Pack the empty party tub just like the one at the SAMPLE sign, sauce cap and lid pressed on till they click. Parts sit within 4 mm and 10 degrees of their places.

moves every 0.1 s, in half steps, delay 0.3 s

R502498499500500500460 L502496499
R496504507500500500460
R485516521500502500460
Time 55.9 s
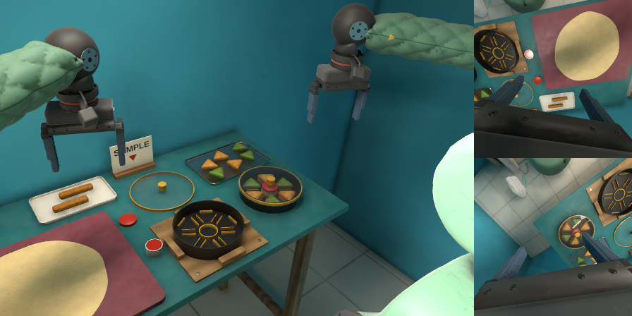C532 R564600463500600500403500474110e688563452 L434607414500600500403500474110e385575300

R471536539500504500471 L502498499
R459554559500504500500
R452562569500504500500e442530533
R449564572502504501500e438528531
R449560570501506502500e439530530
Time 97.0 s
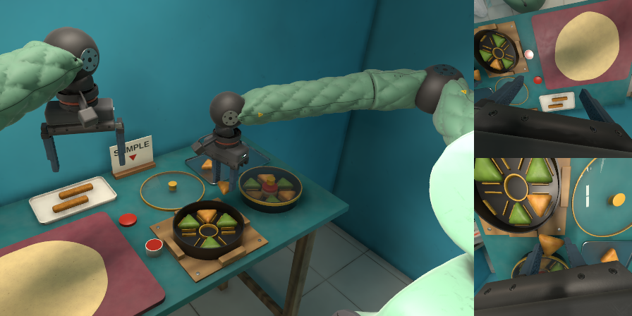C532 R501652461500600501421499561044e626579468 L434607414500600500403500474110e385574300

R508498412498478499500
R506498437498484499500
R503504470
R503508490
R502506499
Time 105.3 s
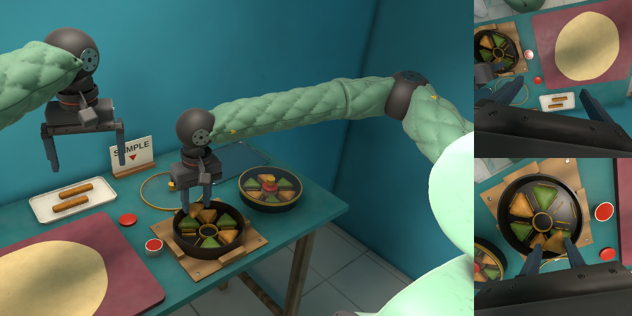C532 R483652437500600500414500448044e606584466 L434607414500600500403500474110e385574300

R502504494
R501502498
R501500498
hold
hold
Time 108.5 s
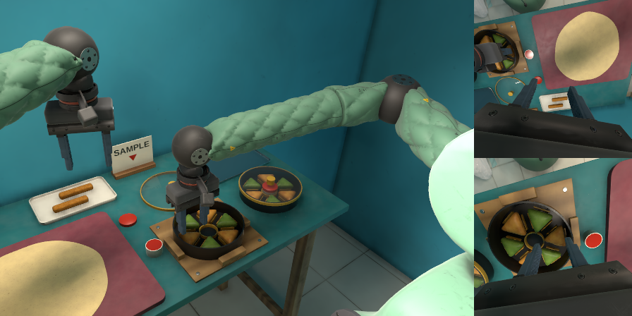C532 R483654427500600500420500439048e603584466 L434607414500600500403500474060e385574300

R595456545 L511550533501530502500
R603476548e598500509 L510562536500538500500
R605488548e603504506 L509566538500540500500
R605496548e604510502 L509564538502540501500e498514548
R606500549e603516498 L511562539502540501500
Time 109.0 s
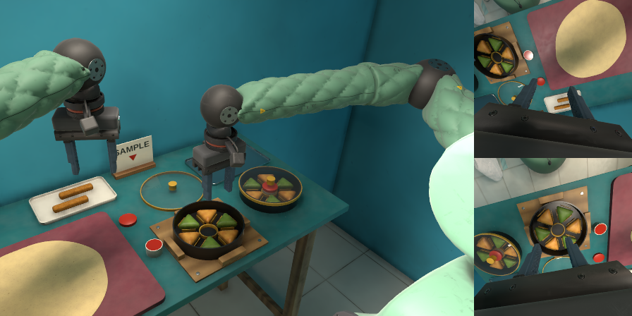C532 R499635435499600500421500439048e622576467 L435614419500600500401500488060e385574304

R606500549e604518494 L509564538501540498500
R608500549e603520489 L511564541500540500500
R608500549e601520484 L511564541502538501500
R608500549e600522480 L511566539502540501500
R592498542e585518480 L509564538500540500500
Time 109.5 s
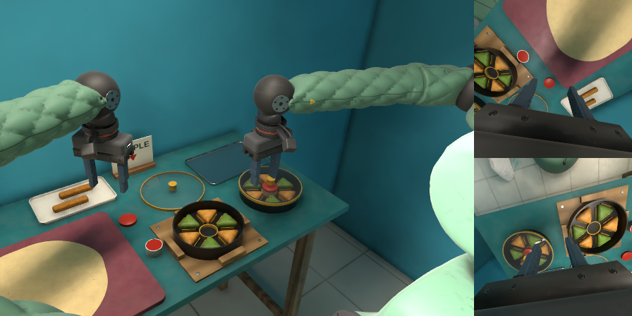C532 R526634448499600500421500439048e652577467 L437632429500600500403500525060e385576314

R570498532e557514484 L509562538500538500500
R544502520 L508556536502534501500
R519506506 L507540525502526501500
R506506500 L504528516500516500500
R502502499 L503516505
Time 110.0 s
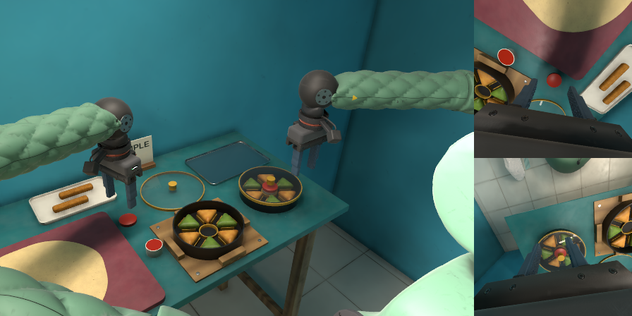C532 R551635460499600500421499439048e678581461 L439651440500600499418500558060e387577327

R502500499 L504506499502502501500
L505500497
L502498499
hold
hold
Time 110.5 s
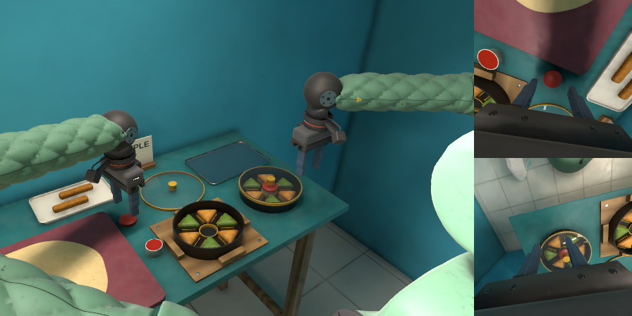C532 R554637461500600500420500439048e680582461 L440658444500600500427500568060e387578332

hold
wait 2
L503494497
L503492497
hold
hold
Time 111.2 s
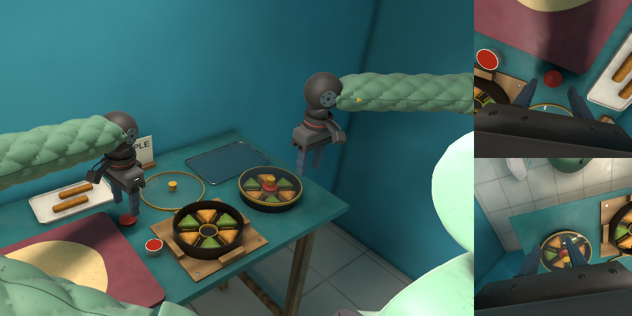C532 R554637461500600500420500439048e680582461 L440659444500600500427500568060e387579332

hold
L502506499
L502518499
L502532501e500522521
L502540501e498534520
L502534499e499530518
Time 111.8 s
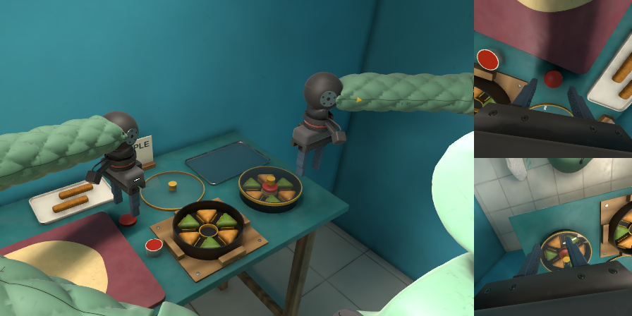C532 R554637461500600500420500439048e680582461 L440659444500600500427500568060e387579332

L503526497
hold
L502502499
hold
hold
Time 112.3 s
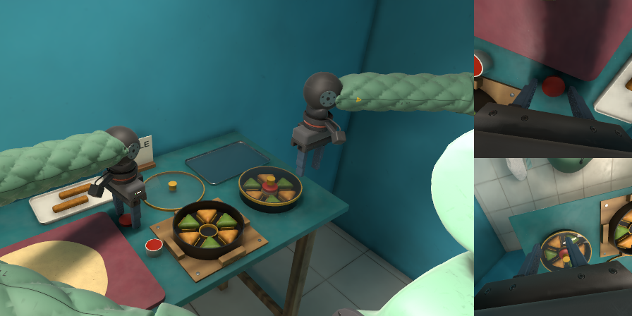C532 R553637461500600500420500439048e680582461 L440668444500600500427500568060e386585333

L502496499500500500460
L502496499500500500460
L502496499500500500460
L501496498500500500460
L501496498500500500490
L502496499500500500490
L502494499500500500490
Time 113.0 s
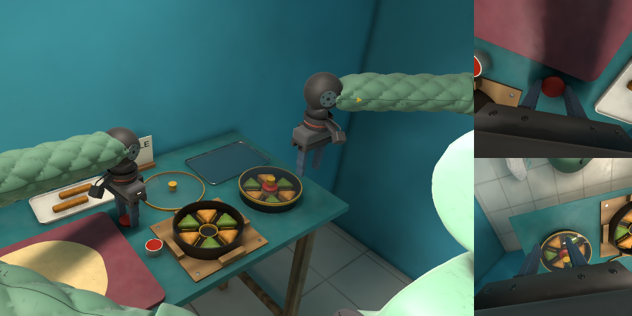C532 R554637461500600500420500439048e680582461 L441668444500600500427500568042e386585333

L502478499
L503456497
L509436492503500497500
L515426484509502492500e499488477
L529434465511502491500
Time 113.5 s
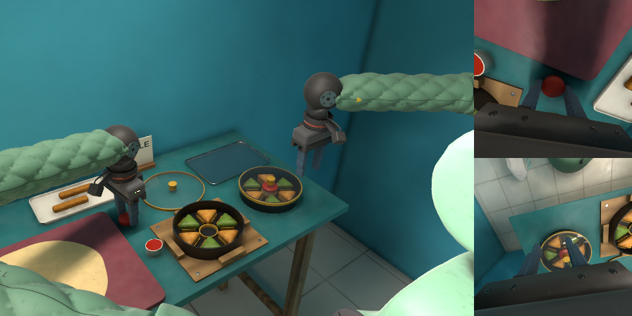C532 R554637461500600500420500439048e680582461 L440666444500600500427500568043e386585333

L541446446512502489500
L552464432512502489500
L556484425510502488500
L556496427510502488500e492524443
L554500431510502488500
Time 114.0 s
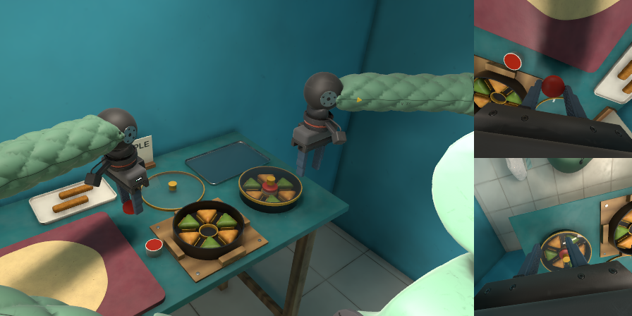C532 R554637461500600500421500439048e680582461 L447650436507599509428499569043e384584322

L541500446507502492500
L528500463504502495500
L514504481
L506506493501500498500
L502504499
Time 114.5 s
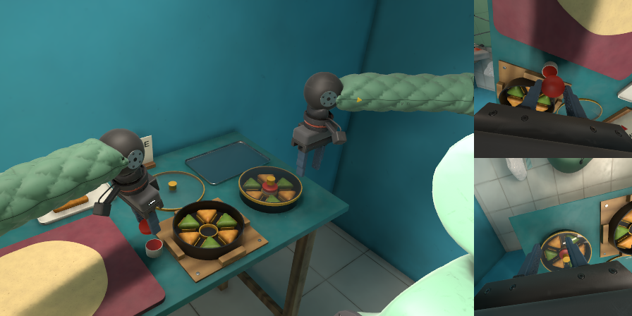C532 R554636461500600500420500439048e680582461 L459650419516597517429500570043e382591305

L502500499
hold
hold
L499512496
L498526493
L497536495
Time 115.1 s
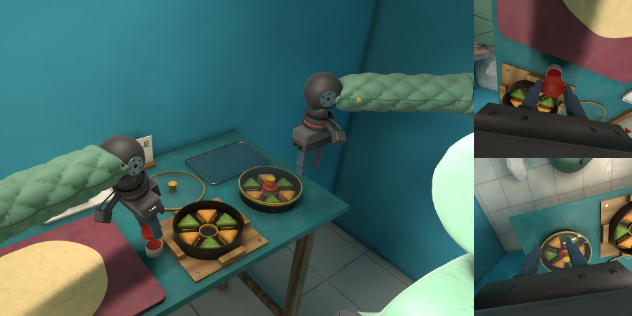C532 R553637461500600500421500439048e680582461 L461652418517597517429500570043e382593303

L499538498
L502532499
L502520499
L504506501
L508500502
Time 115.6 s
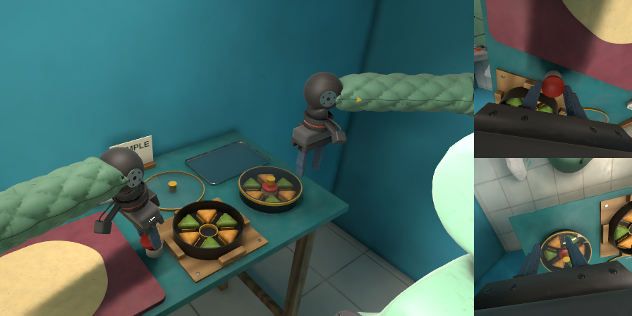C532 R553637461500600500420500439048e680582461 L460659417517597517429500570043e382595302

L509498505499500502500
L509498505496500505500e502478534
L505498504488500511500
L504500501482500520500
L504504501479500523500
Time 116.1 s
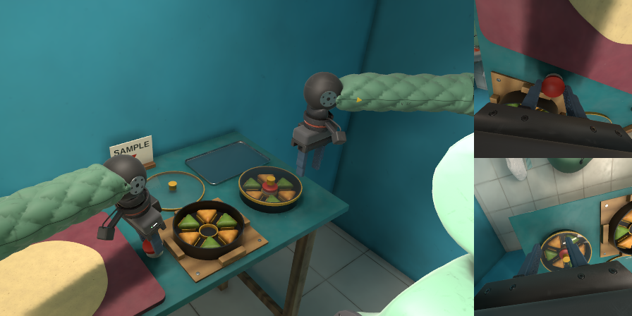C532 R554637461500600500420500439048e680582461 L461662418517597517429500570043e382595304

L504506499479500521500
L504508499488500513500
L503512497
L501514496
L501512498
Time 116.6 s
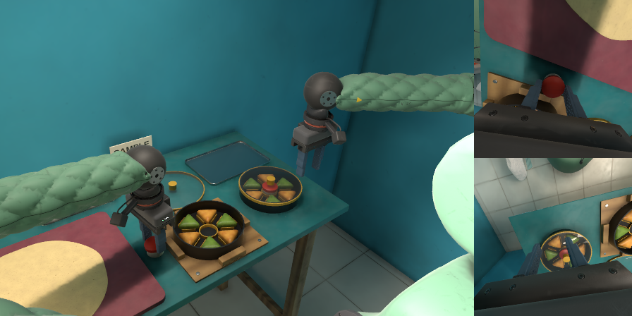C532 R554637461500600500421500439048e680582461 L461663419502600502429500570043e384587319

L501512498
hold
hold
hold
L501502498
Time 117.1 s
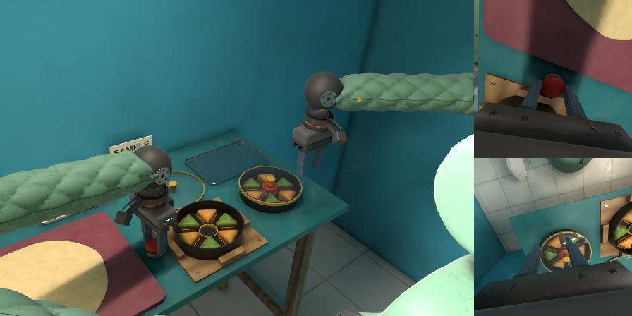C532 R554636461500600500420500439048e680582461 L462664419499600500429499570042e384586322

L501490498
L501474498
L503454497500502500500
L512436502500504500500e505472510
L522428509500506500500
